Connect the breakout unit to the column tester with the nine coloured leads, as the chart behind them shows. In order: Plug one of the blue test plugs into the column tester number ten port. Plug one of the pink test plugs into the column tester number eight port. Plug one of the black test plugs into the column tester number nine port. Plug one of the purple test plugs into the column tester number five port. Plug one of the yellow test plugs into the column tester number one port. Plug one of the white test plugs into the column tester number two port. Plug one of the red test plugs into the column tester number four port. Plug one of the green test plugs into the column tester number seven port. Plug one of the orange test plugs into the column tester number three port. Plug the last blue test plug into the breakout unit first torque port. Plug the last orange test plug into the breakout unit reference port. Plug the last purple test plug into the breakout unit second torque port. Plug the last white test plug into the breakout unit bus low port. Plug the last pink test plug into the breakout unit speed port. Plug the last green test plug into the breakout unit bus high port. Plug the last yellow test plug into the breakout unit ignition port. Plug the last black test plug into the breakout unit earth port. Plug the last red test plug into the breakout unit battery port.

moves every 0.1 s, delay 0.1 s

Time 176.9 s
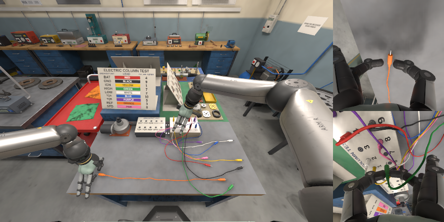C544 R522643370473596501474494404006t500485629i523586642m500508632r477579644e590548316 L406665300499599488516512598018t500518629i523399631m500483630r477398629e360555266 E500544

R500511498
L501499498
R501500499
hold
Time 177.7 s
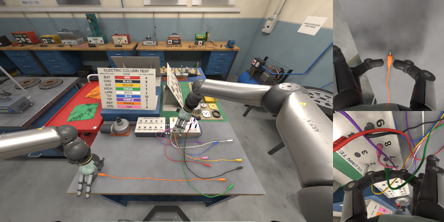C544 R522647370474596502474495404006t500485629i523586642m500508632r477579644e589552317 L406665300499599489516511598018t500518629i523399631m500483630r477398629e360555267 E500544

R503499499 L503498500
L502499500
hold
hold
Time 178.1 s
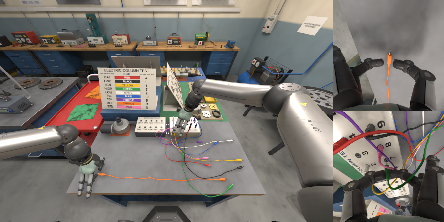C544 R522647370474596502474495404006t500485629i523586642m500508632r477579644e589551317 L406665300499599489516511598018t500518629i523399631m500483630r477398629e360555267 E500544

hold
R501500498 L501502499
R501501499 L501504499
R501502499 L501505499
R501502499 L501504499
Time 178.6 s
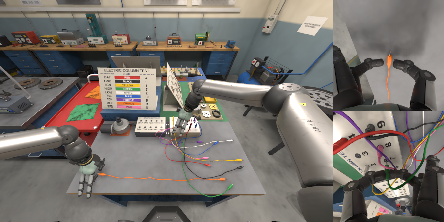C544 R522647370474596502474495404006t500485629i523586642m500508632r477579644e589552317 L406667300499599489516511598018t500518629i523399631m500483630r477398629e361555268 E500544

R501502499 L501504499501500501500
R501502499499500499500 L501505498
R501502498 L502505498
R501502498500500500500 L501504499
